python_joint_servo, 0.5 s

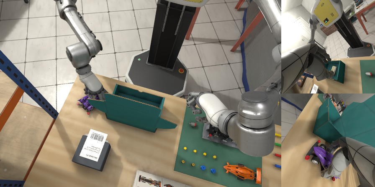R joints 24 55 -42 112 49 -48 -20, 612 -263 862, 30 -14 -94, 43 90 0, 71, tips 11 7 134, 26 95 136, 6 93 135, -11 43 72. L joints 78 44 -53 67 129 -105 -97, 656 161 1125, -4 -21 -98, 79 59 -16, 34, tips 14 -26 134, 26 -76 136, 7 -76 135, -11 -43 71. Torso joints 791. Base. Camera 940 4 1747, -42 -6 -90, -27 96 7
right.servo_j([0.419, 0.953, -0.738, 1.959, 0.856, -0.841, -0.345])
right.gripper.move(0.071)
right.move_thumb(0.011, 0.007, 0.134)
right.move_index(0.026, 0.095, 0.136)
right.move_middle(0.006, 0.093, 0.135)
right.move_ring(-0.011, 0.043, 0.072)
left.servo_j([1.360, 0.768, -0.931, 1.170, 2.255, -1.825, -1.687])
left.gripper.move(0.034)
left.move_thumb(0.014, -0.026, 0.134)
left.move_index(0.026, -0.076, 0.136)
left.move_middle(0.007, -0.076, 0.135)
left.move_ring(-0.011, -0.043, 0.071)
torso.move(0.791)
base.move(0.000, 0.000, 0.000)

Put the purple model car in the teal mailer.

right.gripper.move(0.058)
right.move_thumb(0.013, 0.014, 0.134)
right.move_index(0.026, 0.086, 0.136)
right.move_middle(0.006, 0.090, 0.135)
right.move_ring(-0.011, 0.044, 0.072)
left.move_middle(0.007, -0.076, 0.136)
